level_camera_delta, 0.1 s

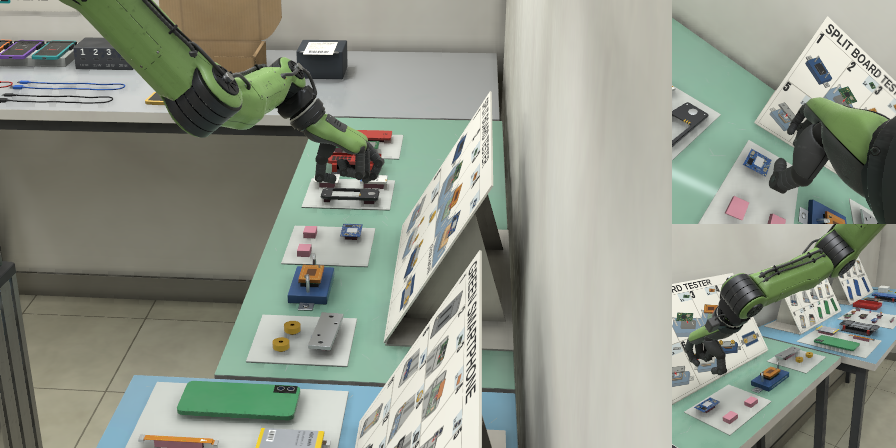R 8 763 1819, 5 100 -1, 99 -5 -13, 28, tips 17 18 106, 16 77 107, 6 44 74, -10 40 66. Base. Camera 869, -1 42 91, 100 2 0

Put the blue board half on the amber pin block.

R500527500t500500500i500500500m500500500r500500500 B500500500
